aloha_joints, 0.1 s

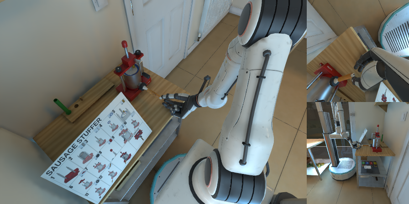R joints 61 38 135 81 48 -3, 448 -242 828, 93 31 -18, -17 -6 -98, 29, tips 21 41 176, 33 92 177, 9 92 178, -14 58 87, -31 56 80. Torso joints 571. Base. Camera 162 152 1614, 36 -37 -86, -77 -63 -5
[1.058, 0.670, 2.356, 1.411, 0.844, -0.052, 0.21, 0.021, 0.041, 0.176, 0.033, 0.092, 0.177, 0.009, 0.092, 0.178, -0.014, 0.058, 0.087, -0.031, 0.056, 0.080, 0.571, 0.000, 0.000, 0.000]

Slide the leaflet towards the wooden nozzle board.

[1.098, 0.666, 2.373, 1.384, 0.852, -0.074, 0.21, 0.021, 0.041, 0.176, 0.033, 0.092, 0.177, 0.009, 0.092, 0.178, -0.014, 0.058, 0.090, -0.031, 0.057, 0.082, 0.571, 0.000, 0.000, 0.000]
